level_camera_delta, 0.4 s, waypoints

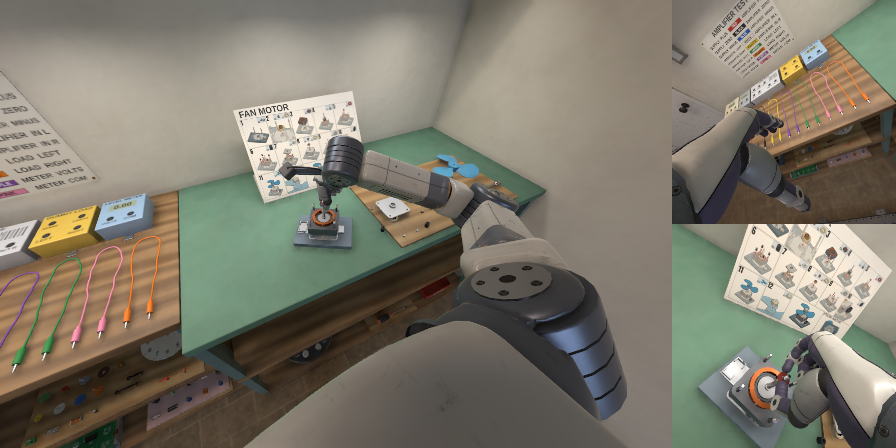R -35 414 463, -7 100 0, -18 -1 98, 6, tips 18 32 106, 19 61 108, 6 45 64, -10 41 58, -22 41 52. L -518 226 -49, 0 100 0, 59 0 -81, 96, tips 15 12 123, 21 -106 124, 4 -106 125, -13 -107 122, -28 -104 102. Base. Camera 530, 0 73 69, 100 0 0

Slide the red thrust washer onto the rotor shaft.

R499513500500500500494t499502499i501495498m500500500r499501499l500500500 L500500500 B500500500
